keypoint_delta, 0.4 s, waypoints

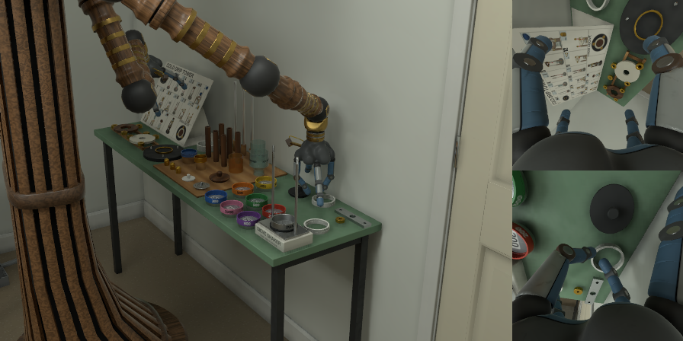R 195 902 2062, 0 100 0, 100 0 7, 15, tips 0 -17 179, 143 0 160, 0 17 179, -146 0 157. L -391 705 2575, 19 82 54, 11 53 -84, 195, tips 0 110 179, 110 0 179, 0 -110 179, -110 0 179. Base. Camera 951, 0 37 93, 100 0 0

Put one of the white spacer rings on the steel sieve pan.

R501526498506499500493499499t500504500i503500497m500496500r501500501 L500500500500500500500500500 B500500500
